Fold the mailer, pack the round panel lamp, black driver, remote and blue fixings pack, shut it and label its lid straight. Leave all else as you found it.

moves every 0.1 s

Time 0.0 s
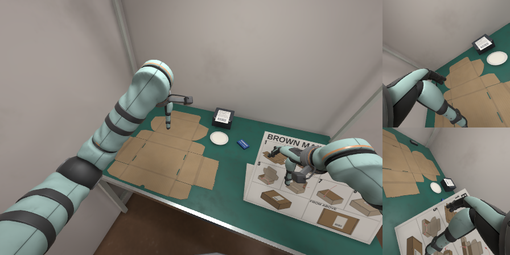C543 R573607309500600500491500600081t513490603i518589604m503590605e628592243 L482584346500600500509500400081t513510603i518411604m503410605e434586291 E495538

R499498499 L499498498
E510499
E535497
L499499499 E568495
E598492
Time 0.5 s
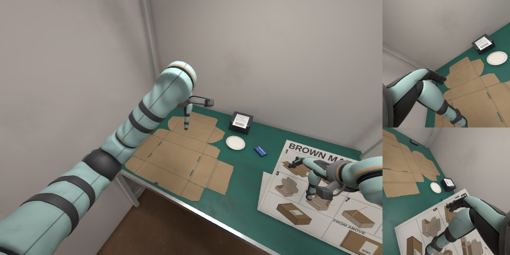C542 R587607296500600500508500600081t513490603i518589604m503590605e629592221 L504585347500600500492500400081t513510603i518411604m503410605e447586302 E505537

E613491
E610491
E588493
E553496
hold
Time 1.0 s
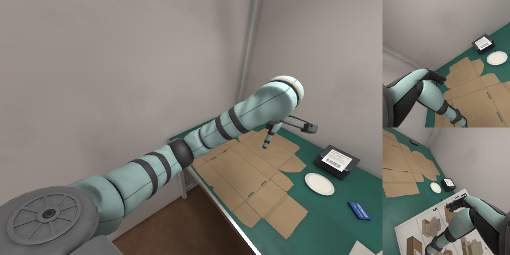C539 R610609248499600500553500585081t513490603i518589604m503590605e613594162 L561586332500600500447500415081t513510603i518411604m503410605e490588318 E533535

hold
hold
hold
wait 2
R504478505498497501500 L493504500506496496500
R511457511496494502500 L489509500512491492500
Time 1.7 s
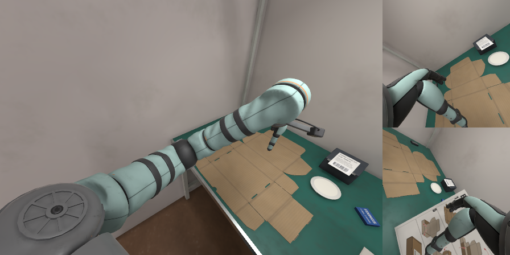C539 R612605248499600499553502585081t513490603i518589604m503590605e615590162 L562587331502600504447504415081t513510603i518411604m503410605e490590318 E534535

R515451515494492503500e527452525 L488511501515490491500
R518453518492491504500e523458528 L489511501514491493500
R523457522491489504500e519463536 L492507500509494496500
R527462525490486505500e515470542
R530467528488485505500e511477551
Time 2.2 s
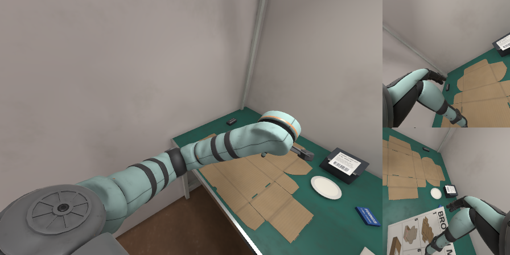C539 R624581258493598481534520592081t513490603i518589604m503590605e627566179 L558592332511597524460526412081t513510603i518411604m503410605e484596317 E534535

R532472531487484503500 L499498500
R533479534486482502500
R533485535485481501500
R534489537484481500500
R532493534485482499500e481471570
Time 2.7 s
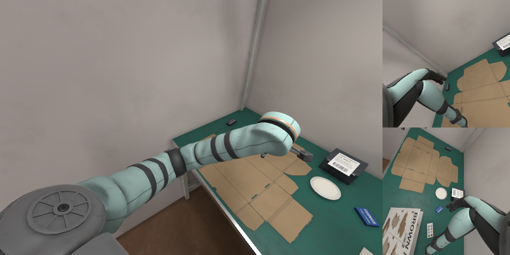C539 R643571276498588453501547588081t513490603i518589604m503590605e626554214 L558592332510597524460526412081t513510603i518411604m503410605e483596317 E534535

R518496520491488498500
R504497506497495497500
hold
hold
hold
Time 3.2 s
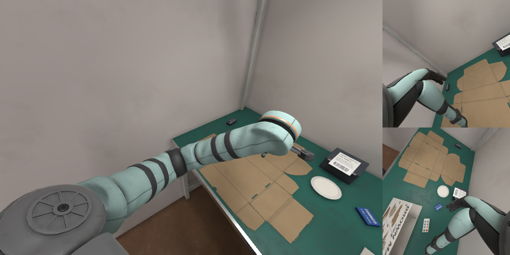C539 R649570280505584446493554584081t513490603i518589604m503590605e622548224 L558592332511597524460526412081t513510603i518411604m503410605e484596317 E534535

hold
R497499501 L498499501
R496498500 L497498501
hold
hold
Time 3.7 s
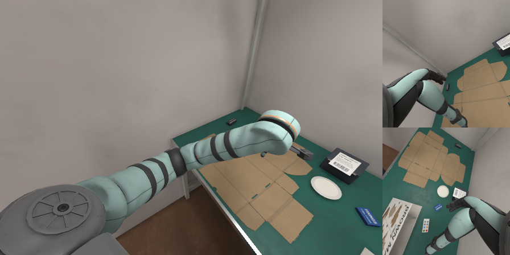C539 R648570280505584446493555584081t513490603i518589604m503590605e622548224 L558592332510597524460526412081t513510603i518411604m503410605e483596317 E534535

hold
hold
B499502497
B497511487
B495523472
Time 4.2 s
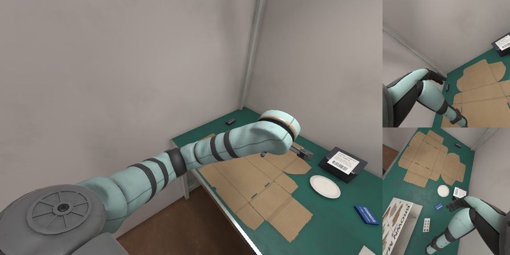C539 R648570280504584446493554584081t513490603i518589604m503590605e621548224 L557592332510597524460526412081t513510603i518411604m503410605e482596317 E534535

B492534457
B490544445
B489551436
B489554432
B489555431
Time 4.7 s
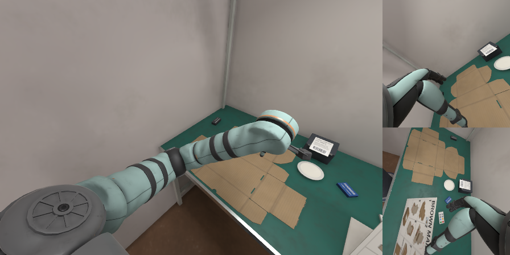C539 R648569281505584446493554584081t513490603i518589604m503590605e623548225 L558591333511597524460526412081t513510603i518411604m503410605e484596318 E534535

B489553434
B490547442
B492538453
R500499499 B494527466
B496514481
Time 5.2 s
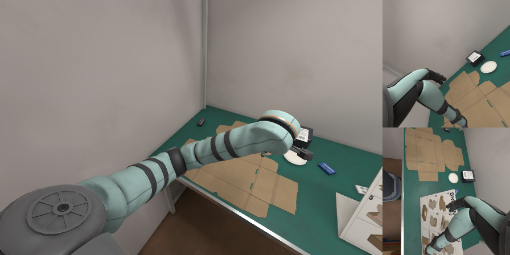C539 R649569281505584446493555584081t513490603i518589604m503590605e624548224 L559591332511597523460526412081t513510603i518411604m503410605e485596317 E534535

hold
hold
hold
hold
hold
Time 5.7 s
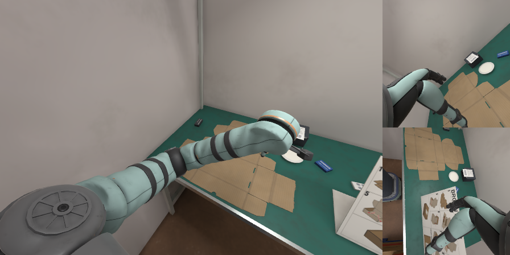C539 R648570281505584446493554584081t513490603i518589604m503590605e621548224 L558592332510597524460526412081t513510603i518411604m503410605e483596317 E534535

hold
hold
hold
hold
hold
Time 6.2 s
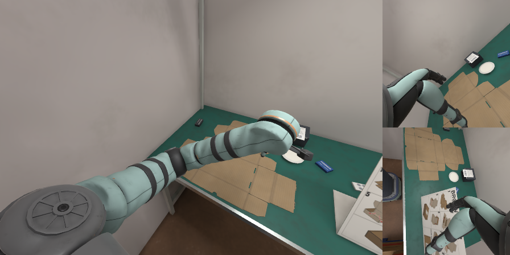C539 R648570280505584446493555584081t513490603i518589604m503590605e622548224 L558592332510597524460526412081t513510603i518411604m503410605e483596317 E534535

R498500499 L498501500
R498507500e502502499 L498508500e501509502
R498516501e504507497 L498516500e504521502
R499523501e506514497 L499523500499500500500e505528502
R500526500e506517497 L500526501e503528502
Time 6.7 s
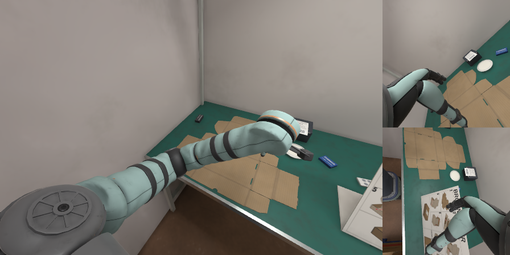C540 R647571279505584445493555583081t513490603i518589604m503590605e623545220 L556592330510597523460525412081t513510603i518411604m503410605e483597315 E534535

R499522499500500501500e506517498 L500522500e504526502
R498518499e505516500 L498518499e506526502
R497517499500500500500e505516500 L497518498e506527502
R498517498e505516499 L498518499e507528501
R498515499e505515499 L498515499e510528500
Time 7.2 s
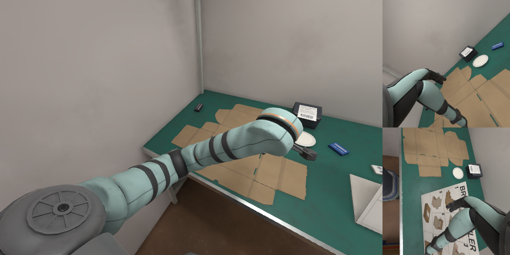C543 R643570273505583445492555583081t513490603i518589604m503590605e623541211 L552591324510597523460525412081t513510603i518411604m503410605e481600309 E534535

R498510499e505513500 L498510499501500500500e515529496
R498502498501500499500 L498503499e513519496
R497496498 L498497498
R497495498500500500500
hold
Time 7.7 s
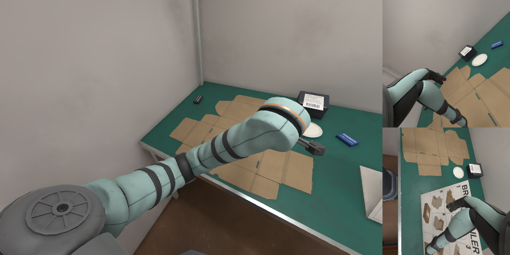C544 R640564269505584446492554584081t513490603i518589604m503590605e622536207 L549586320510597523461526412081t513510603i518411604m503410605e484601303 E534535

hold
R485511512510504501500 L484498516498502501500
R471520524520507501500 L469495531495504503500e470495521
R464519529524508500500 L461496533491504504500e468495520
R463516531526509500500 L458498531489504505500e462488524
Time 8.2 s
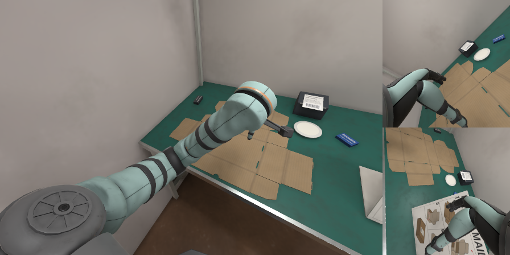C544 R630572278501594466500534594081t513490603i518589604m503590605e624542201 L539586331508598516456517412081t513510603i518411604m503410605e474600309 E534535

R465516533526509500500 L458499531489505506500e452478530
R467516535525508499500 L459501532489505506500e448474527
R469517537525508498500 L461503534491504505500e453479517
R471517539524508497500 L464504535494504503500e466493505
R474517540523508497500 L467505537498504501500e480508496
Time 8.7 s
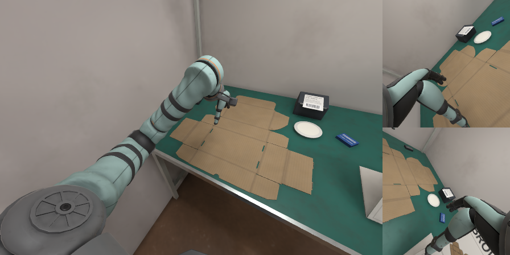C544 R614581300503599511516489598081t513489603i518589604m503590605e625554201 L518588348499600498447498415081t513510603i518411604m503410605e449590320 E534535

R477518541521507497500 L470507539502504499500e488516491
R479519542520507496500 L475509541506503496500
R481520543520507495500 L478510542510503494500
R483521544518507495500 L482511543513503492500
R486523544517507495500 L485512544516502490500
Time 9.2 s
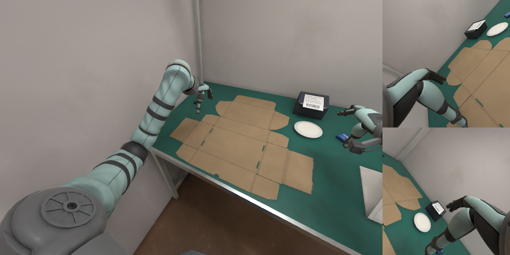C544 R604592324513589543526455585081t513489603i518589604m503590605e618574216 L505593372508599509442512420081t513510603i518411604m503410605e442599315 E534535

R488526543516507495500e470538532 L488514544518502488500
R490529540514506494500 L490516544519502486500
R491535534512505495500 L493519543520502485500
R493538526509504496500 L495523541521502485500
R496526513505502497500 L497530535519501486500
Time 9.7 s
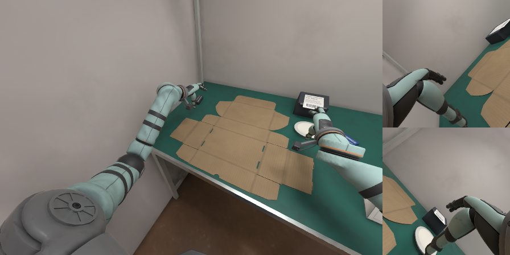C544 R600609345525576560530435570081t513489603i518589604m503590605e602592230 L501602398533585540446552433081t513511603i518411604m503410605e439606308 E534535

L498533527515501488500
L499521514509500493500
R500498498501500500500 L500507503504499497500
hold
R500499499
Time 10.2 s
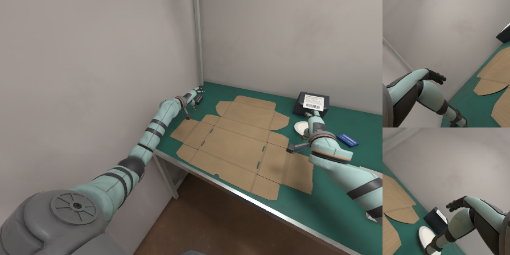C544 R599612346526574561529433568081t513489603i518589604m503590605e600594231 L500612406542574552453567442081t513510603i518411604m503410605e439608306 E534535

hold
hold
R501498498 L502497498
R502497497 L503497497
L502497496
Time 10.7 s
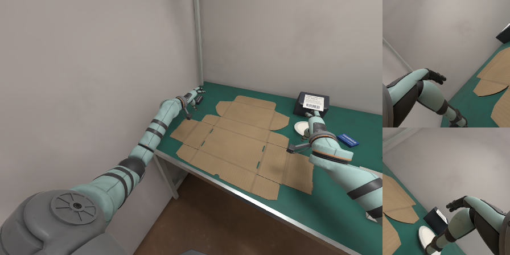C544 R599612346526574561529433568081t513489603i518589604m503590605e600594230 L500611406542574552453567442081t513510603i518411604m503410605e439609306 E534535

hold
hold
R500516499 L500517499
R500533499e490512501 L500533500
R499531499 L500530499
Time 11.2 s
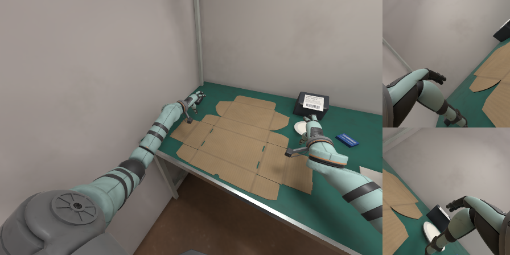C544 R600619346526574561529433568081t513489603i518589604m503590605e598597230 L501619406542574552453567442081t513510603i518411604m503410605e439610305 E534535

R500521499 L500521499
R500515498 L501515498
R500512497 L500511498
R499506498 L500506498
R500506500
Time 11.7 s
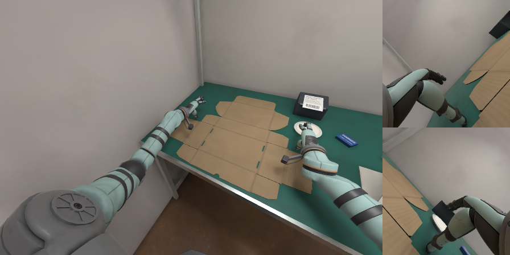C544 R600627346527574561529433568081t513494605i518589604m503590605e596601231 L501626407542574552453567442081t513507604i518411604m503410605e440610306 E534535

Rt500495498 Lt500504499
Rt501493498 Lt501505498
R502504502t501492498 L502504500t501506498
R501501502t501492498 L501501500t500507498
R500498500t501491497 L500498499
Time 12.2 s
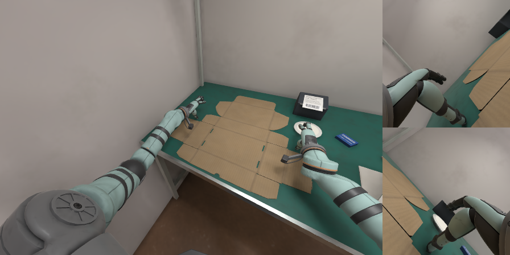C544 R600627347526575561529434569081t512493604i518589604m503590605e596600232 L501626407542575551453566442081t513507604i518411604m503410605e440610306 E534535

R498498497t501491497 L498498495t500507498
R495498493t502491497 L496498491t500507497
R494498489 L495498488t500509497
R493499488t502491497 L494498487
R492499486e502504491 L492498485t500508497
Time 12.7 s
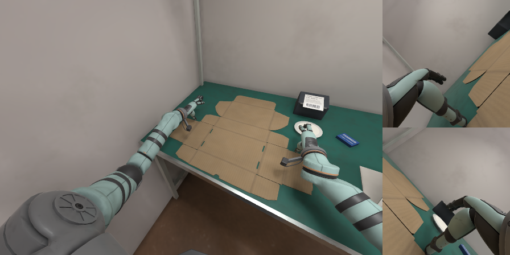C544 R597626342526575561529433569081t513489603i518589604m503590605e596602227 L498626402542574552453567442081t513510603i518411604m503410605e436612301 E534535

R490500483e503505488 L490499483
R488500481e502508487 L489499481
R488500481t500494497e501509487 L489499481
R491500485 L491500484
R494500489 L494499489
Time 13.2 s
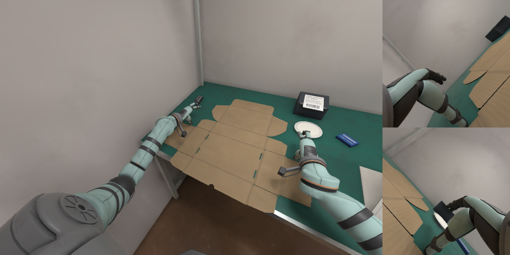C544 R592626334527574561529433568081t513487602i518589604m503590605e598606220 L493626394542574552453567442081t513512603i518411604m503410605e430617294 E534535

R497498495t500496498 L498498495t500504498
R500495500 L501495500t500503499
R501487502t500498500 L502486501
R502480501t499503502 L501479501t500498501
R501485500t499505502 L500484499t500496502
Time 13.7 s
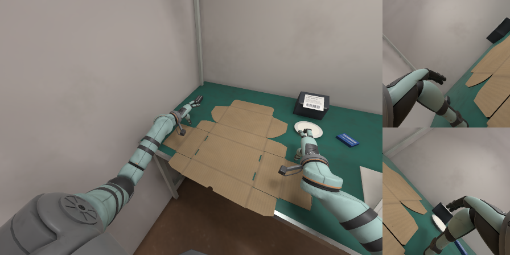C544 R591621334527574561529433569081t513485602i518589604m503590605e599605220 L493621393542574552453567442081t513515602i518411604m503410605e430616294 E534535

R500493499 L500493499
Rt500502501
hold
hold
hold
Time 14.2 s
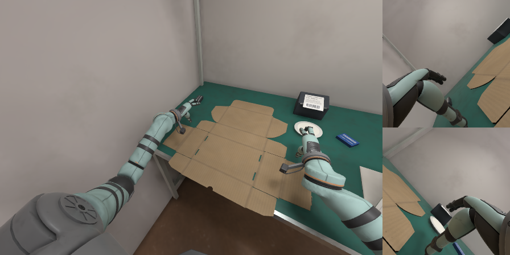C544 R591620334527574561529433568081t513489603i518589604m503590605e599604220 L493620393542574552453567442081t513511603i518411604m503410605e430616294 E534535

hold
hold
L499498499
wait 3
R484491498494506504500t500507501i500495501m500494500 L514496498496495504500t500495502i500502501m500501500e528508500
R467485498487511507500t500512501i500489501m500489500e476504526 L527494498492490507500t500489503i500504502m500502501e551511501
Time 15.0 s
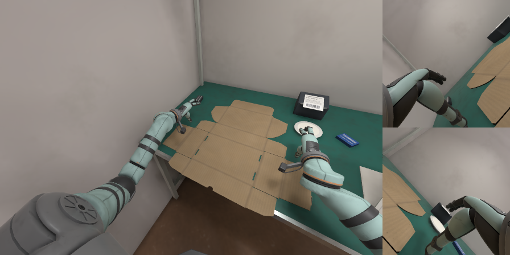C544 R589619334527577558533436570081t513490603i518588605m503588605e597605222 L495620393539576551453564440081t513510603i518411604m503411605e434618294 E534535

R459487497485513508500t500513501i500488501m500488500e463506532 L531494499489488507500t500497501i500502501m500502500e556506503
R460491497485513508500i500489500m500488500e457507531 L529495498490488506500t500496501i500503501m500503500
R474495497490508505500t500506499i500496500m500495500 L517496497494492504500t500488502i500508502m500506500
R489497498496503502500t500503499i500496500m500496500 L506496498498497502500t500502500i500501500m500501500
Rt500506500i500493500m500495500 Lt500498500i500501500m500501500
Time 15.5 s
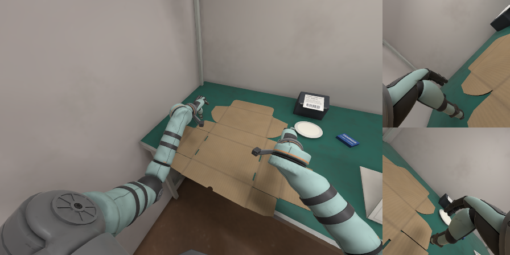C544 R573616332526590537551455574056t513505605i518574606m503574605e582608233 L505619393525586545459551425069t513499606i518419607m504416606e454619295 E534535

Rt500500499i500499500m500498500 Lt500508498i500496499m500499500
Rt500507500i500496500m500497500 Li500497499
Rt500499500i500502500m500501500
B498500495
B494500482
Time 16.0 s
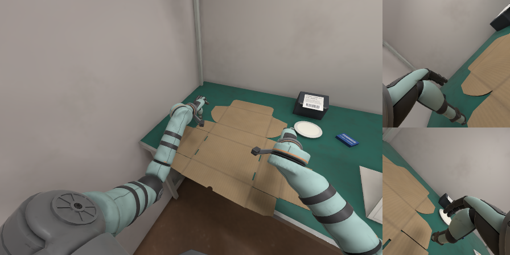C544 R573616332526590536551456574050t513508605i518571606m504571605e582607233 L505619393525586545459551425077t513506604i518418606m504415606e454619294 E534535

B489500465
B485500451
B482499443
B481499441
B483500447
